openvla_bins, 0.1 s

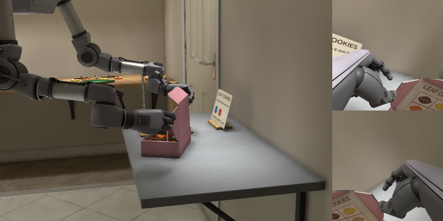R 5 33 1298, 53 18 83, 84 -5 -53, 12, tips 15 27 124, 22 65 125, 5 43 74, -11 40 66, -27 38 60. L 83 -42 1633, 15 55 -82, -98 18 -7, 12, tips 15 -27 124, 22 -65 125, 5 -43 74, -11 -40 66, -27 -38 59. Base. Camera 1247, -3 -98 -21

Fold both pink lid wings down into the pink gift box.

127 128 128 128 127 128 31 128 128 128 128 128 128 128 128 128 128 128 128 128 128 128 125 128 129 128 127 128 32 128 128 128 128 128 128 128 128 128 128 128 128 128 128 128 130 131 126
